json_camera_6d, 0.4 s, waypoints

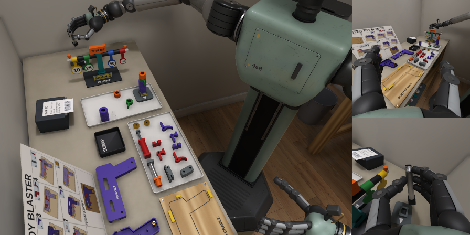R -462 -374 1204, -76 59 -28, -63 -77 9, 9, tips 0 -17 144, 23 9 147, 0 10 146, -23 10 146. L 248 220 695, -86 -38 34, 50 -55 66, 126, tips 0 76 145, 23 -74 147, 0 -74 147, -23 -74 147. Base. Camera 893, 7 -65 -75
{"right": {"position": [-0.462, -0.374, 1.204], "rotation": [0.164, -0.250, -0.954, -0.634, -0.768, 0.093], "gripper": 0.009, "thumb": [0.000, -0.017, 0.144], "index": [0.023, 0.009, 0.147], "middle": [0.000, 0.010, 0.146], "ring": [-0.023, 0.010, 0.146]}, "left": {"position": [0.248, 0.220, 0.695], "rotation": [0.062, -0.742, -0.667, 0.501, -0.555, 0.664], "gripper": 0.126, "thumb": [0.000, 0.076, 0.145], "index": [0.023, -0.074, 0.147], "middle": [0.000, -0.074, 0.147], "ring": [-0.023, -0.074, 0.147]}, "base": [0.000, 0.000, 0.000]}

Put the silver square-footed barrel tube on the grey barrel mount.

{"right": {"position": [-0.469, -0.341, 1.272], "rotation": [0.086, -0.459, -0.884, -0.562, -0.755, 0.337], "gripper": 0.000, "thumb": [0.000, 0.009, 0.131], "index": [0.023, -0.006, 0.140], "middle": [0.000, -0.005, 0.139], "ring": [-0.023, -0.003, 0.140]}, "left": {"position": [0.248, 0.220, 0.695], "rotation": [0.064, -0.742, -0.667, 0.501, -0.555, 0.665], "gripper": 0.126, "thumb": [0.000, 0.076, 0.145], "index": [0.023, -0.074, 0.147], "middle": [0.000, -0.074, 0.147], "ring": [-0.023, -0.074, 0.147]}, "base": [0.000, 0.000, 0.000]}
